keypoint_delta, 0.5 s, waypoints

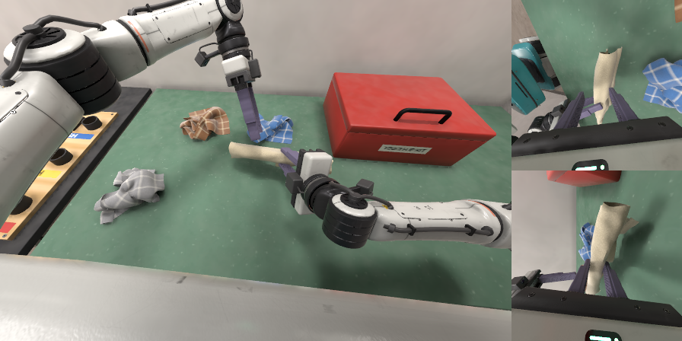R 81 380 314, -21 48 85, -6 86 -50, 32. L 1 325 359, 26 84 -48, 10 47 88, 60. Base. Head 6 54. Camera 1268, 0 81 58, 100 0 0

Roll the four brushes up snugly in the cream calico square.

R488503500499495501499489509 L500500500 B500500500
